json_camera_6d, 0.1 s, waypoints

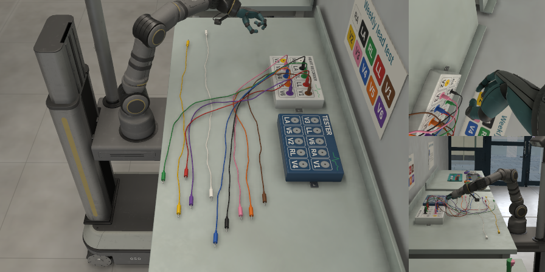R 210 -389 1630, 53 85 -9, 80 -46 38, 10, tips 15 23 91, 15 56 91, 5 37 63. Base. Camera 1917, -1 -69 -72
{"arm": {"position": [0.210, -0.389, 1.630], "rotation": [-0.284, 0.272, 0.919, 0.802, -0.458, 0.384], "gripper": 0.010, "thumb": [0.015, 0.023, 0.091], "index": [0.015, 0.056, 0.091], "middle": [0.005, 0.037, 0.063]}, "base": [0.000, 0.000, 0.000]}

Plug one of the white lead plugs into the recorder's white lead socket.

{"arm": {"position": [0.168, -0.406, 1.667], "rotation": [-0.315, -0.061, 0.947, 0.863, -0.433, 0.259], "gripper": 0.010, "thumb": [0.015, 0.024, 0.091], "index": [0.015, 0.056, 0.091], "middle": [0.005, 0.036, 0.062]}, "base": [0.000, 0.000, 0.000]}
